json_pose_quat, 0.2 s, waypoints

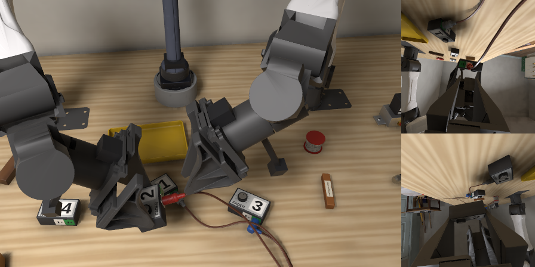R 374 -68 99, 2 82 -57, -100 -2 -6, 64. L 364 3 136, 8 -86 -50, 100 5 7, 32. Camera 709 -21 593, -69 8 -72, 11 99 0
{"right": {"position": [0.374, -0.068, 0.099], "rotation": [0.342, -0.643, 0.610, 0.312], "gripper": 0.064}, "left": {"position": [0.364, 0.003, 0.136], "rotation": [0.384, 0.610, 0.616, -0.319], "gripper": 0.032}}

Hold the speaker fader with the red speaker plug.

{"right": {"gripper": 0.054}, "left": {"position": [0.366, 0.001, 0.137], "rotation": [0.390, 0.607, 0.615, -0.318]}}
